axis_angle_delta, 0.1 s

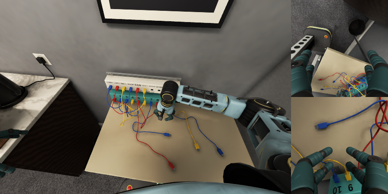R 427 -170 888, 5 -3 -100, 56 83 0, 27, tips 19 -22 131, 19 22 131, -19 22 131, -19 -22 131. L 303 439 1021, 5 -26 -96, 99 16 0, 112, tips 19 66 131, 19 -66 131, -19 -66 131, -19 66 131. Base. Camera 127 -12 1446, 63 -11 -77, -17 -99 0

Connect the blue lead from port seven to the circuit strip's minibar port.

right position: -1.7 0.8 -0.7; rotation: 0.03 0.05 -1.00 21.0; gripper: 2.7; thumb: 0.0 0.0 0.0; index: 0.0 0.0 0.0; middle: 0.0 0.0 0.0; ring: 0.0 0.0 0.0
left position: 0.0 0.0 0.0; index: 0.0 0.0 0.0; middle: 0.0 0.0 0.0; ring: 0.0 0.0 0.0
base: 0.0 0.0 0.0
